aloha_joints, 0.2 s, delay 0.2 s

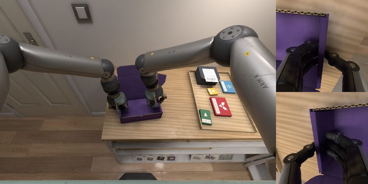R joints 93 5 -125 79 -71 4 66, 545 -110 856, 3 -27 -96, -15 95 -27, 16, tips 0 -16 143, 23 17 145, 0 18 146, -23 18 146. L joints 92 23 -122 94 -53 0 80, 514 103 838, 2 -9 -100, -15 98 -9, 3, tips 0 11 141, 23 -9 145, 0 -9 145, -23 -9 144. Torso joints 787. Base. Head 0 53. Camera 127 2 1506, 60 0 -80, 0 -100 0
[1.605, 0.394, -2.135, 1.649, -0.932, -0.003, 1.396, 0.02, 0.000, 0.011, 0.141, 0.023, -0.009, 0.145, 0.000, -0.009, 0.145, -0.023, -0.009, 0.144, 1.631, 0.080, -2.188, 1.381, -1.235, 0.070, 1.150, 0.13, 0.000, -0.016, 0.143, 0.023, 0.017, 0.145, 0.000, 0.018, 0.146, -0.023, 0.018, 0.146, 0.787, 0.000, 0.000, 0.000, 0.000, 0.920]

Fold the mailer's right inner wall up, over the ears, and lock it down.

[1.585, 0.385, -2.145, 1.631, -0.923, -0.004, 1.388, 0.00, 0.000, -0.014, 0.127, 0.023, 0.005, 0.139, 0.000, 0.005, 0.139, -0.023, 0.005, 0.139, 1.631, 0.296, -2.120, 1.491, -1.083, 0.088, 1.054, 0.00, 0.000, 0.004, 0.134, 0.023, 0.003, 0.141, 0.000, 0.002, 0.141, -0.023, 0.003, 0.141, 0.786, 0.000, 0.000, 0.001, 0.003, 0.920]
